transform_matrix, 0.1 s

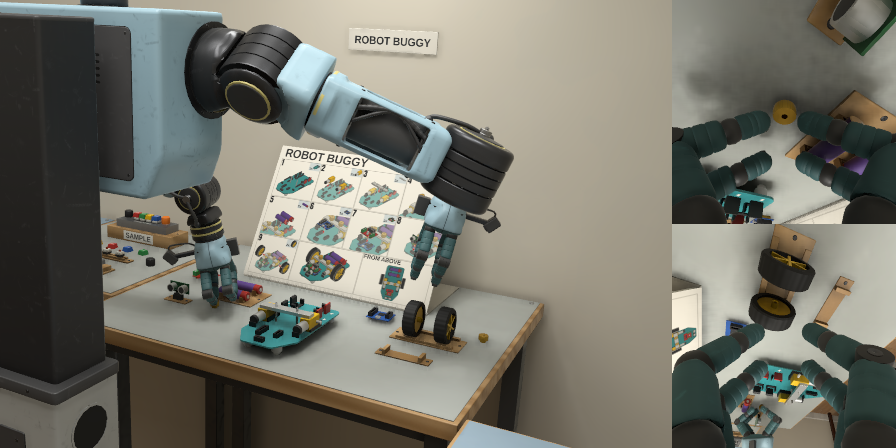R 450 -335 130, -8 23 -97, -94 -34 0, 30, tips 19 -23 130, 19 23 131, -19 23 131, -19 -23 131. L 400 42 8, 12 -21 -97, 86 50 0, 18, tips 19 17 109, 19 -17 109, -19 -17 109, -19 17 109. Base. Camera -739 -737 534, 87 42 -25, 45 -89 4
right matrix: 0.327 -0.941 -0.084 0.450 -0.913 -0.337 0.227 -0.335 -0.242 0.002 -0.970 0.130; gripper: 0.030; thumb: 0.019 -0.023 0.130; index: 0.019 0.023 0.131; middle: -0.019 0.023 0.131; ring: -0.019 -0.023 0.131
left matrix: -0.489 0.865 0.117 0.400 0.839 0.502 -0.207 0.042 -0.238 -0.003 -0.971 0.008; gripper: 0.018; thumb: 0.019 0.017 0.109; index: 0.019 -0.017 0.109; middle: -0.019 -0.017 0.109; ring: -0.019 0.017 0.109
base: 0.000 0.000 0.000

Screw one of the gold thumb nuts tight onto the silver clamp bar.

right thumb: 0.019 -0.023 0.131
left gripper: 0.008; thumb: 0.019 0.012 0.109; index: 0.019 -0.012 0.109; middle: -0.019 -0.012 0.109; ring: -0.019 0.012 0.109
